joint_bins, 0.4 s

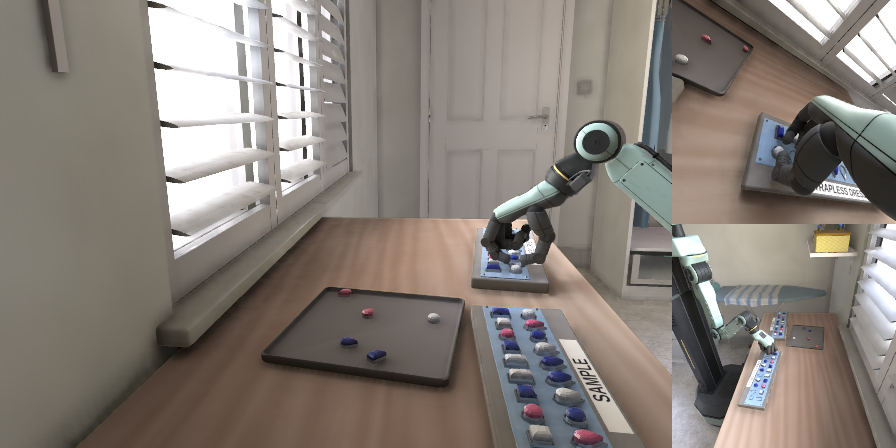R joints 20 -2 132 3 -93 -3, 495 -124 40, 0 0 -100, 96 -28 0, 5, tips 22 39 129, 24 74 131, 8 53 87, -14 49 78. Torso joints 533. Base. Camera 534 831 333, 31 -93 -22, -95 -31 -3

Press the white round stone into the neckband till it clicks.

120 128 127 112 131 149 0 129 137 124 130 119 124 128 127 127 128 128 126 128 128 128 128
